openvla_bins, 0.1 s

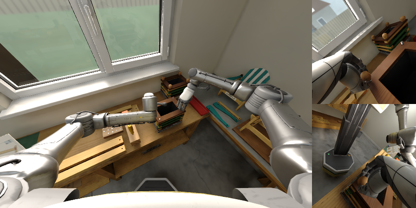R 202 26 756, 0 66 75, -71 53 -47, 23, tips 15 31 134, 25 69 135, 7 71 135, -11 65 131. L -37 1 780, -2 50 87, 15 86 -49, 22, tips 15 -31 134, 26 -71 135, 7 -69 135, -11 -65 131. Base. Head 0 49. Camera 787, 0 -66 -75

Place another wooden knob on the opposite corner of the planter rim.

128 128 128 128 128 128 20 128 128 128 128 128 128 128 128 128 128 128 128 128 128 129 128 128 128 18 128 127 128 128 128 128 128 128 128 128 128 128 128 128 128 128 128
